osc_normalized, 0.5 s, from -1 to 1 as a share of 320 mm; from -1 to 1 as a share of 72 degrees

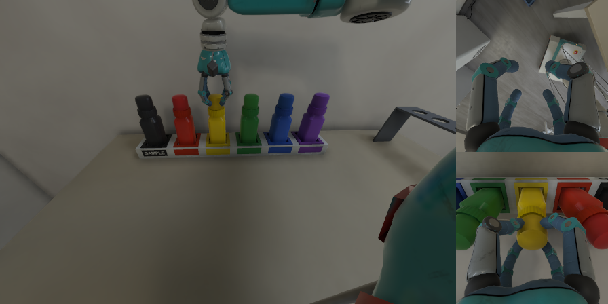R 516 -300 184, 9 -6 -99, 98 16 8, 36, tips 0 -24 121, 24 0 121, 0 26 121, -25 0 121. L 277 440 249, -2 0 -100, 86 -51 -2, 54, tips 0 34 123, 34 0 123, 0 -33 123, -34 0 123. Base. Head -38 38. Camera 142 -52 337, 62 -49 -61, -62 -79 0

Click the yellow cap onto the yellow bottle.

[0.002, 0.001, 0.005, 0.000, 0.000, 0.000, 0.67, 0.000, -0.021, 0.022, 0.023, 0.000, 0.039, 0.003, 0.025, 0.044, -0.024, 0.000, 0.039, -0.001, 0.000, 0.000, 0.000, 0.000, 0.000, 0.15, 0.000, 0.000, 0.000, 0.000, 0.000, 0.000, 0.000, 0.000, 0.000, 0.000, 0.000, 0.000, 0.000, 0.000, 0.000, 0.000, 0.000]
